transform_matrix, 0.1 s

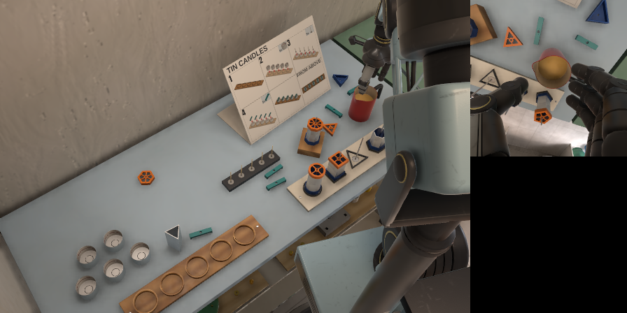R 752 -235 186, 0 1 -100, 68 -73 -1, 67, tips 0 -46 176, 30 44 178, 0 44 178, -30 44 178. Base. Camera -252 494 1349, 56 -14 -81, -25 -97 0
matrix: 0.732 0.682 0.003 0.752 0.682 -0.732 0.010 -0.235 0.009 -0.005 -1.000 0.186; gripper: 0.067; thumb: 0.000 -0.046 0.176; index: 0.030 0.044 0.178; middle: 0.000 0.044 0.178; ring: -0.030 0.044 0.178
base: 0.000 0.000 0.000

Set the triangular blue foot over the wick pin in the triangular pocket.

matrix: 0.890 0.456 0.012 0.774 0.456 -0.890 0.006 -0.234 0.014 0.001 -1.000 0.180; ring: -0.030 0.043 0.178
